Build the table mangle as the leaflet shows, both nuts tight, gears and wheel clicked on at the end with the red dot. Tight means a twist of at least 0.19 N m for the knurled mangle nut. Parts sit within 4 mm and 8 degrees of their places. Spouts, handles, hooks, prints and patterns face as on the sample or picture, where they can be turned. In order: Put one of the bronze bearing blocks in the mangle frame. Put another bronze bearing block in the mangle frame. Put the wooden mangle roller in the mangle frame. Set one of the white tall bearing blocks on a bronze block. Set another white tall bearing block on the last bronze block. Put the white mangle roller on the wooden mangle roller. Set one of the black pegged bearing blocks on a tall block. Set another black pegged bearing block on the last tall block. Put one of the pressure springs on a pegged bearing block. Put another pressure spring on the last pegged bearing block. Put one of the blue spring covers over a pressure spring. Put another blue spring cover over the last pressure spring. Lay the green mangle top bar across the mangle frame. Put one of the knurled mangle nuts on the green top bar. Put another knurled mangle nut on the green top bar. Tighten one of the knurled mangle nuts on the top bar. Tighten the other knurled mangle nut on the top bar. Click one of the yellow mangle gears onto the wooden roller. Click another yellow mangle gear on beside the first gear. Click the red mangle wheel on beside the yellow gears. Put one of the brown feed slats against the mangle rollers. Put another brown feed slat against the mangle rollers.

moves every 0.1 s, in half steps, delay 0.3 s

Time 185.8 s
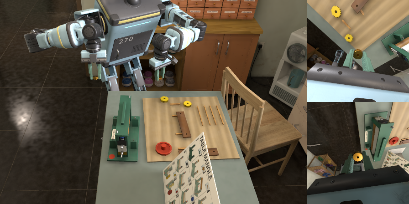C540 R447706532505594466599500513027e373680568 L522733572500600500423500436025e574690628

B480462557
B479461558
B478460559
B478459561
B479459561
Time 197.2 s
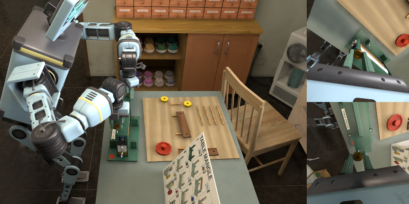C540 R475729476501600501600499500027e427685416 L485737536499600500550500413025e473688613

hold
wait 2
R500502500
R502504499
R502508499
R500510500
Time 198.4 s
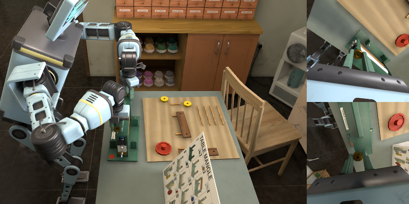C540 R475733476501600501600499500027e426687415 L485737536499600500550500413025e473688613

R500508500
R500500500
hold
hold
hold
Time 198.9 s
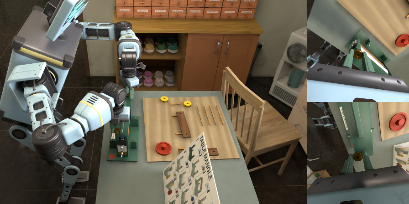C540 R475735476500600501600500500027e426687415 L485737536499600500550500413025e473688613

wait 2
R500500500500534500500 L500500500500548500500
R500502500500570500500 L500502500500598500500
R500502500500582500500 L500502500500616500500
R500502500500584500500 L500502500500618500500
R500502500500584500500 L500502500500618500500
R500502500500584500500e500494500 L500502500498618501500
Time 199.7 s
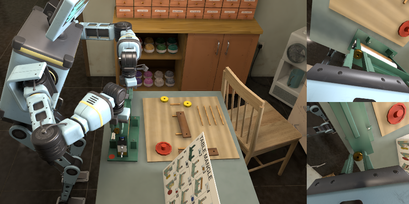C540 R475735476501600501597500475027e426687415 L485737536499600500517500401025e473688613

R500502500500584500500 L500502500498618501500
R500502500500584500500 L500502500497618499500
R500502500500582500500 L500502500498618501500
R500502500500582500500 L500502500498618501500
R500502500501584502500 L500502500498618501500
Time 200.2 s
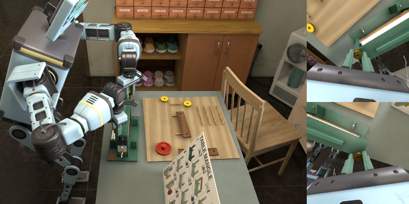C540 R475735476501600501551500414027e426687415 L485737536499600500420500440025e474689613

R500502500501584502500e500494500 L500502500498618501500
R500502500501584502500 L500502500498618501500
R500502500501584502500 L500502500498618501500
R500502500501584502500 L500502500498618501500
R500502500501584502500 L500502500499618503500
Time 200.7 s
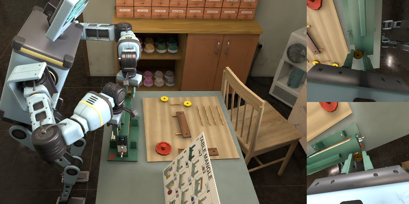C540 R475735476501600501476501403027e426687415 L485737536500600500410500544025e473689613

R500502500503582501500 L500502500499618503500
R500502500503582501500 L500502500499618503500
R500502500503584501500e497494499 L500502500499618503500
R500502500503584501500 L500502500499618503500
R500502500503584501500 L500502500501618502500
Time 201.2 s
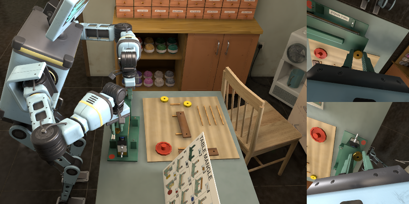C540 R475736476501600500415501448027e426687415 L485737536500600500498500600025e473690613

R500502500503578501500 L500502500501610502500
R500502500503550501500 L500502500501570502500
hold
hold
L500502500501500502500
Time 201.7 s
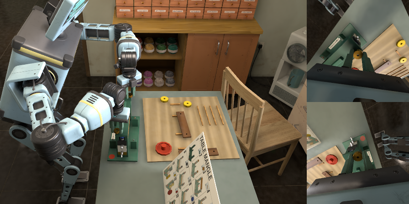C540 R475736476501600500402501522027e427687416 L485737536500600500587500549025e473690613

hold
R500502500503500501510 L500502500501500502510
R500502500503500501507 L500502500501500502509
hold
R500500500500498500500
R500500500500490500500 L500500500500492500500
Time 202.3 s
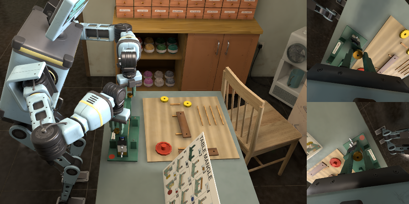C540 R475736476501600501405500530036e426687416 L485738536500600500592500538035e473690613

R501500502500450500500 L500500500500450500500
R500500500500408500500 L500500500500408500500
R500500500499388498500e499496498 L500500500500388500500
R500500500499382498500 L500500500500384500500
R500498500500382500500 L500500500500382500500
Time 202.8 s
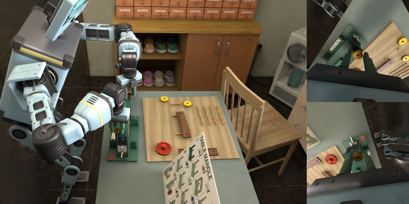C540 R476736476500600501400500505034e426687415 L485738536499600500580500560034e473690612

R500500500500382500500 L500498500500382500500
R500500500500382500500e499498498 L500500500500384500500
R500500500500382500500 L500500500501384502500
R500500500502382499500 L500500500501384502500
R500502500502382499500 L500500500500384500500
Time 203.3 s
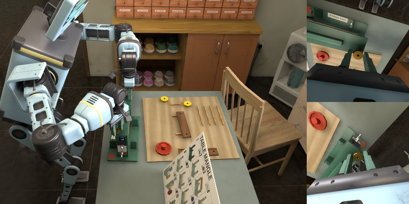C540 R475736476501600501449501414034e427687416 L485737536500600500485500599034e473690613

R500500500499382498500e499498498 L500500500500382500500
R500500500499382498500 L500500500500382500500
R500500500500382500500 L500500500500384500500
R500500500500382500500 L500500500500384500500e500492500
R500500500500382500500 L500500500500384500500
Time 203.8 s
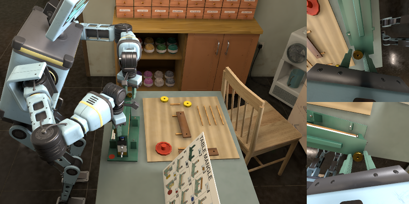C540 R475736476501600501554500416034e426687415 L485737536499600500405499532034e473690613

R500500500499382498500 L500500500500384500500
R500500500500382500500e499498498 L501502502501382502500
R500500500500382500500 L501500502501382502500
R500500500500382500500 L500500500503382501500
R500500500500382500500 L500500500502384499500
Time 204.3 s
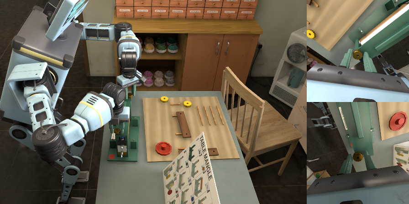C540 R475736476501600500600499510034e427688415 L485738536499600499427499432034e473689613

R500500500500384500500e499498498 L500500500500384500500
R500500500500384500500 L500500500500384500500
R500500500500382500500 L500500500501382502500
R500500500500382500500 L500500500501384502500
R500500500502382499500e496496498 L500500500500384500500
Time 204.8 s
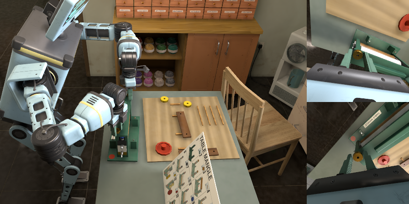C540 R475736476501600501537499593034e427688415 L485738536499600499527500404034e473689613

R500500500500390500466 L498500501500392500466
R500500500499430498500 L498500501500432500500
L500500500500474500500
R500502500500496500500
R500502500500508500500 L500500500500508500500
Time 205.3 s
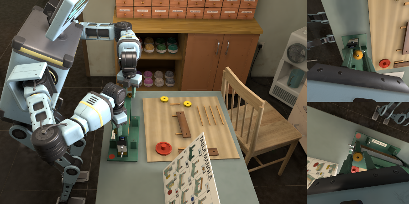C540 R475736476501600501439500579028e426688415 L485737536500600499596500473026e473688613

R500502500500550500500 L500500500500550500500
R500502500500594500500 L500500500500594500500
R500502500500614500500 L500500500500614500500
R500502500500620500500e500496500 L500500500500616500500
R500502500501620502500 L500500500500618500500
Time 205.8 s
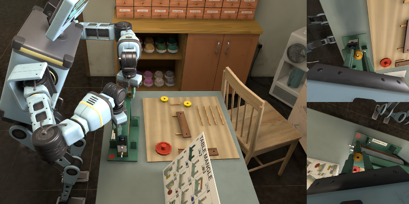C540 R475736476501600501456500590026e427688415 L485737536499600499589500454026e473688613

R500502500501620502500 L500500500500620500500
R500502500501618502500 L500500500499618498500
R500502500501618502500e500496500 L500500500499618498500
R500502500501618502500 L500500500498618501500
R500502500501618502500 L500500500498618501500
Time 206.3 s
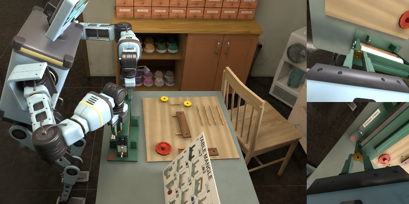C540 R475736476501600501560499580026e427688415 L485738536499600500500500400026e473689613

R500502500501618502500 L500500500497618499500
R500502500503618501500e497496499 L500500500498618501500
R500502500503618501500 L500500500498618501500
R500502500503618501500 L500500500498618501500
R500502500503618501500 L500500500498618501500
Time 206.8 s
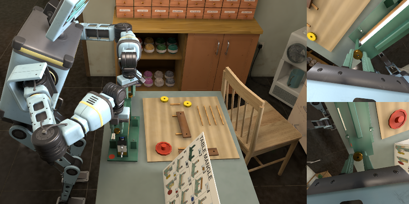C540 R475736476501600500599499483026e427688416 L485738536500600500411500454025e473690612

R500502500503618501500e497496499 L500500500498618501500
R500502500503618501500 L500500500498618501500
R500502500503618501500 L500500500498618501500
R500502500503618501500 L500500500499618503500
R500502500502618499500 L500500500499618503500
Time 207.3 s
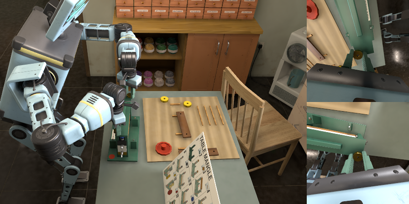C540 R475736476501600500530500405026e427687416 L485738536500600500419500559025e474690613

R500502500502618499500e497494499 L500500500499618503500
R500502500502618499500 L500500500499618503500
R500502500502618499500 L500500500501618502500
R500502500502618499500 L500500500500618500500
R500502500502618499500 L500500500500618500500
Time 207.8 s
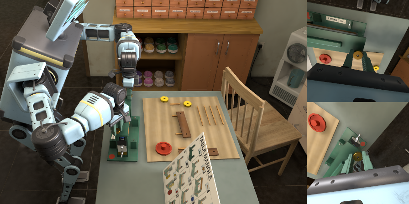C540 R475736476500600500429500430026e427687416 L485738536500600500515500599025e474690613

R500502500502610499500e497496499 L500500500500610500500
R500502500502568499500 L500500500500570500500
R500502500502526499500 L500500500500526500500
hold
hold
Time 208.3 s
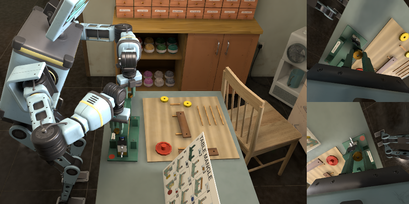C540 R475736476500600501403500525026e427687416 L485738536500600500593500537025e474691613

R500502500502498499510 L500500500500500500510
R500502500502498499508 L500500500500500500509
R500500500
hold
R500498500500492500500 L500500500500492500500
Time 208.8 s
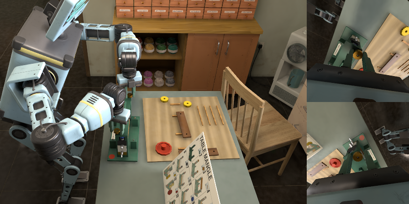C540 R475736476500600501405500530036e426686415 L485738536500600500595500533034e474691613

R500500500499452498500 L500500500501450502500
R500500500499406498500 L500500500501408502500
R500500500500386500500 L500500500500386500500
R500500500500382500500e500496500 L500500500500382500500
R500500500500382500500 L500502500500382500500
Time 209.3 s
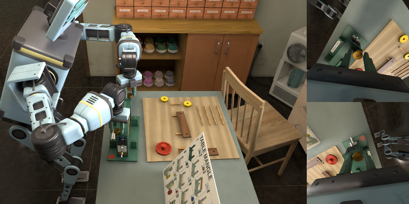C540 R475736476501600501400501506034e426687415 L485738536499600500583501555034e474691613

R500500500499382498500 L500502500500382500500
R500502500499382498500 L500502500501382502500
R500500500500382500500 L502498499500382500500
R500500500500382500500e499496498 L500498500500382500500
R500500500500382500500 L500500500500382500500
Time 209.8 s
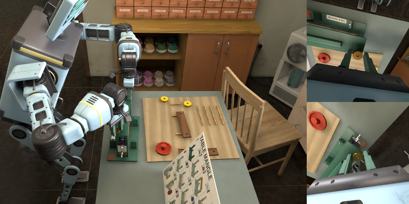C540 R475736476501600501449501414034e426687415 L485738536499600500490500599034e473690613

R500498500500382500500 L500500500501382502500
R500500500500382500500 L500500500501382502500
R500500500502382499500 L500500500500382500500e501492497
R500500500502384499500 L500500500502382499500
R500500500499384498500e499496498 L500500500500382500500
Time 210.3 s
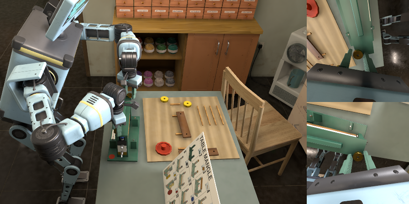C540 R475736476500600501554500416034e426687415 L485738536499600500407499536034e473691613

R500502500499382498500 L500500500500382500500
R501500502500382500500 L500500500500382500500
R500500500500382500500 L500500500501382502500
R500500500500382500500e499498498 L500500500501382502500
R500500500500382500500 L500500500502382499500
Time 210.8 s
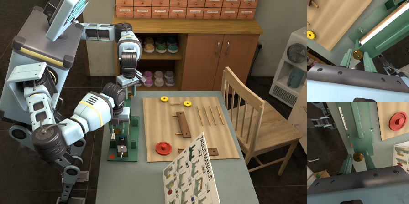C540 R475736476501600501600499509034e426688415 L485738536499600499426499433034e474690613

R500500500500382500500 L500500500502382499500
R500500500499382498500 L500500500501382502500
R500500500499382498500e500498500 L500500500500382500500
R500500500500382500500 L500500500500382500500
R500500500500384500500 L500500500500384500500
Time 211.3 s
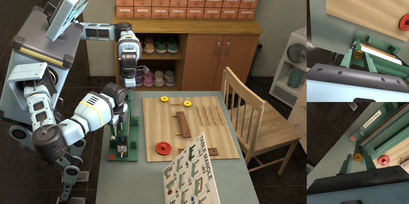C540 R475736476501600501537499593034e427688415 L485738536500600500526500403034e473689613

R500500500500390500466 L500500500501390502466
R500500500500430500500 L500500500501430502500
R500500500500474500500 L500500500500474500500
hold
R500500500500508500500 L500500500500508500500
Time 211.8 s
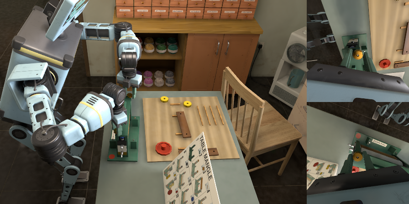C540 R475736476501600501439500579026e427689415 L485738536499600500596501473028e473689613

R500500500500550500500e500494500 L500500500500550500500
R500500500500594500500 L500500500500594500500
R500500500501614502500 L500500500499614498500
R500500500501616502500 L500500500499618498500
R500500500501618502500e501494502 L500500500497618499500
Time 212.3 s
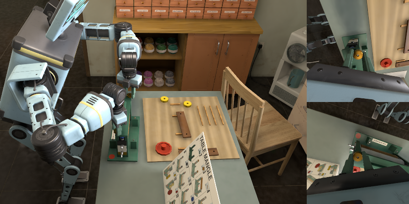C540 R475736476501600501456500590025e427688415 L485738536499600500589501454027e473689613

R500500500501618502500 L500500500497618499500
R500500500501618502500 L500500500497618499500
R500500500501618502500 L500500500497618499500
R500500500501618502500 L500500500498618501500
R500500500503620501500e497494499 L500500500498618501500
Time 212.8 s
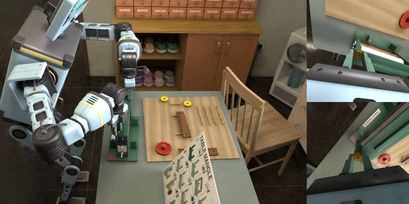C540 R475736476501600500559499580025e426688415 L485738536499600501500501400027e473689613

R500500500503618501500 L500500500498618501500
R500500500503618501500 L500500500498618501500
R500500500503618501500 L500500500498618501500
R500500500503618501500 L500500500498618501500
R500500500503618501500e497494499 L500500500499618503500
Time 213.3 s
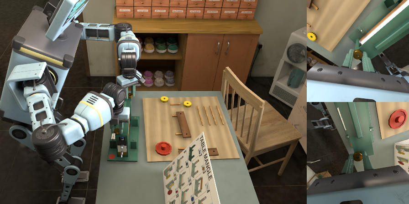C540 R475736476501600500599499484025e427687416 L485738536500600501411500454027e473689612

R500500500503618501500 L500500500499618503500
R500500500502618499500 L500500500499618503500
R500500500502618499500 L500500500499618503500
R500500500502618499500 L500500500499618503500
R500500500502618499500e497496499 L500500500499618503500
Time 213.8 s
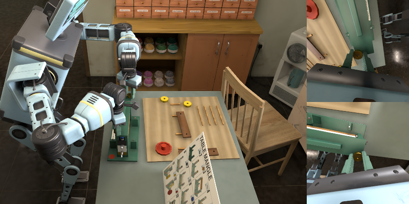C540 R475736476501600500530500405025e427687416 L485738536500600500419500559027e473690613

R500500500502618499500 L500500500501620502500
R500500500502618499500 L500500500501618502500
R500500500502618499500 L500500500501618502500
R500500500502618499500e497494499 L500500500501618502500
R500500500502618499500 L500500500500618500500
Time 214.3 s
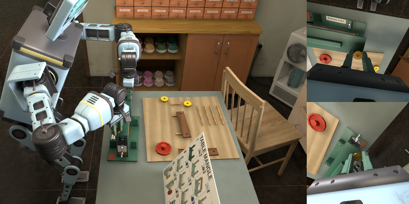C540 R475736476500600500429500430025e427687416 L485738536500600499516501599027e474690613

R500500500502610499500 L500500500500610500500
R500500500500570500500 L500500500500570500500
R500500500500526500500 L500500500500526500500
hold
hold
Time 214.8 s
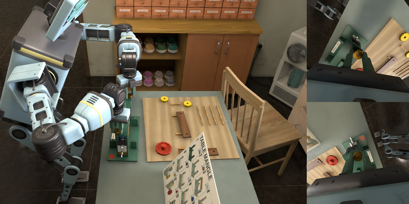C540 R475736476500600501403500525025e426687415 L485738536499600499593501538027e474691613

R500500500500500500510 L500500500500500500510
R500500500500500500509 L500500500500500500507
hold
hold
R500500500500492500500 L500500500500492500500
R500500500500450500500 L500500500500452500500
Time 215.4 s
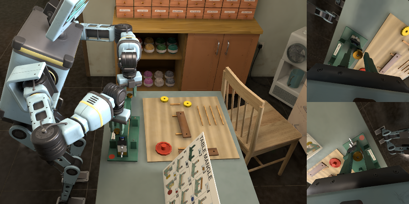C540 R475736476500600501405500530034e426687415 L485738536499600499594501533035e474691613

R500500500501408497500 L500500500500408500500
R500500500501386497500e497496499 L500500500501386502500
R500500500500382500500 L500500500501382502500
R500500500500382500500 L500500500500382500500
R500502500500382500500 L500502500500382500500
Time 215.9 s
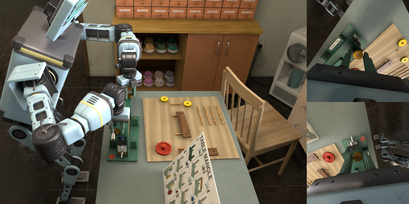C540 R475736476501600501400501495034e426687415 L485738536500600499577501563034e474691613

R500500500499382498500 L500500500501382502500
R500500500499382498500e499496498 L500500500501382502500
R500500500500384500500 L500500500500382500500
R500498500500382500500 L500500500502382499500
R500500500500382500500 L500500500500382500500
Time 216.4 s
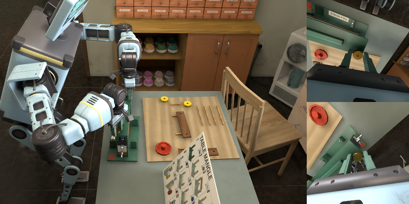C540 R475736476501600501459501409034e426688415 L485738536499600500479500598034e473691613

R500500500502382499500 L500500500500382500500
R500500500502382499500e497498499 L500500500500382500500e500492500
R500500500499382498500 L500498500501382502500
R500500500499382498500 L500498500501382502500
R500500500500382500500 L500502500500382500500
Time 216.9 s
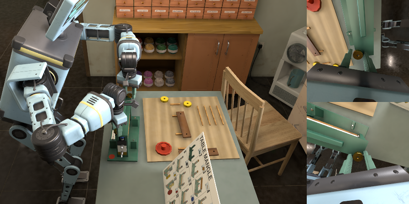C540 R475736476501600501563501422034e427688415 L485738536499600500403500525034e473691613

R500500500500382500500e499498498 L500502500502382499500
R500500500500382500500 L500500500502382499500
R500500500500382500500 L500498500500382500500
R500500500500384500500 L500498500500382500500
R500500500499384498500e500498500 L501500502501382502500
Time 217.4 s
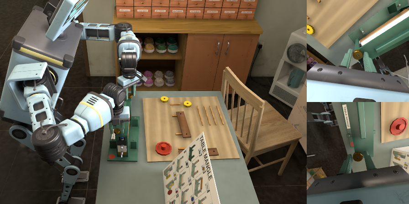C540 R475736476501600501598499520034e426688415 L485738536499600500433499425034e473690613

R500500500499382498500 L500500500501382502500
R500500500500382500500 L500500500500382500500
R500500500500382500500 L500500500500384500500
R500500500500382500500e500498500 L500500500501384502500
R500500500500390500466 L500500500501390502466
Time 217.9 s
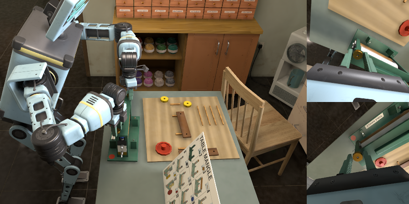C540 R475736476501600501527499596034e427688415 L485738536499600500537500407034e474689613

R500500500500432500500 L500500500500430500500
R500502500500476500500 L500502500500474500500
R500500500500496500500
R500500500500508500500 L500502500500508500500
R500502500500548500500 L500502500500550500500
